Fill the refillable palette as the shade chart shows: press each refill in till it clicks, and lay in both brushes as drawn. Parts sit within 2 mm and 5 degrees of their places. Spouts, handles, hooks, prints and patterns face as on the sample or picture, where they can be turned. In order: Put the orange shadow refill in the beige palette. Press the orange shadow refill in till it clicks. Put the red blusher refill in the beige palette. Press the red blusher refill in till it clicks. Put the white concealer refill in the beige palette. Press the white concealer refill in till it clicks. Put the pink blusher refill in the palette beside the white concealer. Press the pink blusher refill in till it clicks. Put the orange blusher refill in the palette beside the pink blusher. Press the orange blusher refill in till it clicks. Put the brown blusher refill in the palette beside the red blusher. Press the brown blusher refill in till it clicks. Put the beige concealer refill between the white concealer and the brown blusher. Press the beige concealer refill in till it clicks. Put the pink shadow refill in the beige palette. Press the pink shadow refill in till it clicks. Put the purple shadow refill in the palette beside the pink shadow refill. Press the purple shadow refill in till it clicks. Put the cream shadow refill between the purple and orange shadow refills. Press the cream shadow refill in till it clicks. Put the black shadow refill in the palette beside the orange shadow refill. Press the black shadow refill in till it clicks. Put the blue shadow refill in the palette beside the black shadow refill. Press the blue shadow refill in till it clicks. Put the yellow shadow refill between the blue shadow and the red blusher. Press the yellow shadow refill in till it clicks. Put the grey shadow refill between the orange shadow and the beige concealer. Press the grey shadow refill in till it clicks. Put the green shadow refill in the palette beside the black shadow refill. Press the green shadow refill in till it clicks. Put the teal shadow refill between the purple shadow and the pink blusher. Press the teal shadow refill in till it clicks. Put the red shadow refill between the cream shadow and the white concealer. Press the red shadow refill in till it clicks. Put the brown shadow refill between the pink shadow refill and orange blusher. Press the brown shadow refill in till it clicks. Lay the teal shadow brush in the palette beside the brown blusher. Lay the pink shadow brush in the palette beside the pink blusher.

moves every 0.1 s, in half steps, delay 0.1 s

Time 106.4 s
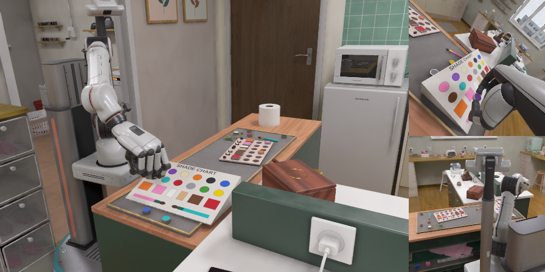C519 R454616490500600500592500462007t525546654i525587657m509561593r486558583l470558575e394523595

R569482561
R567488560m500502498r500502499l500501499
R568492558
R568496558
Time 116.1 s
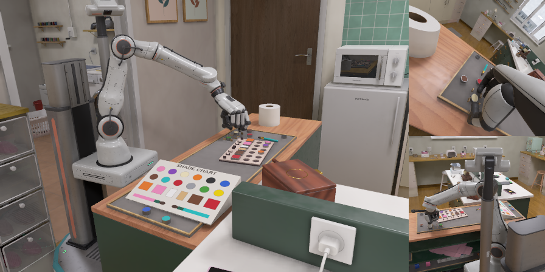C519 R532631633499600500583501444016t524540655i524593656m509562605r486557594l469555584e411524622

R502516496
R499510497t500503500i500497500
R498504499t500505500i501495500
R498502499
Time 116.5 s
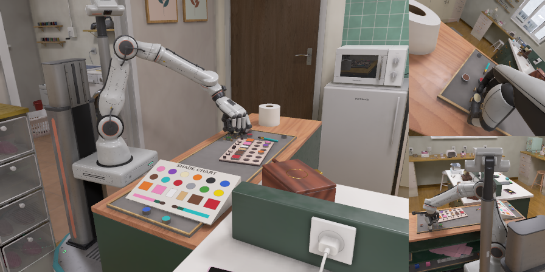C519 R533635632499600500583501444015t524541655i524593656m509562605r486557594l469555584e413524622

Rt500503500i501495500
Rt500497500i499500500
Rt500500499i500497499m500500499r500500499l501500499
Rt500503498i500495498m500500495r500500496l501501496
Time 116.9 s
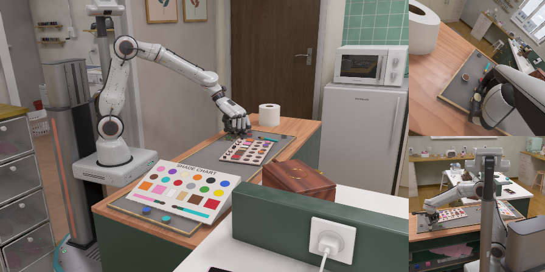C519 R533635632499600500583500444011t524543655i525589657m509562605r486557594l469555584e413524622

Rt501507497i502492497
Rm500500495r500500496l501501496
Rt501507498i501493498m500500496r500500496l501501497
R498492499m500500496r500500496l501501497
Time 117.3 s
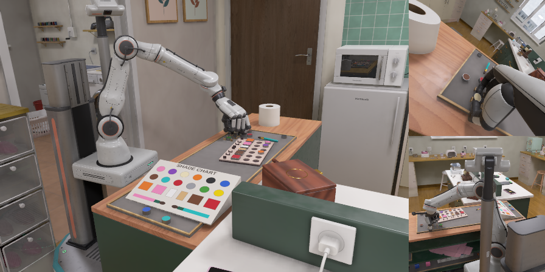C519 R533635632499600500583501444009t525544653i526586656m509562599r486557589l470557580e413524622

R498486499m500500496r500501496l500501497
R500478496m500500496r499501496l500501497
R502472487m500500496r499501496l500501497
R509470467t500507498m500500496r499501496l500501497
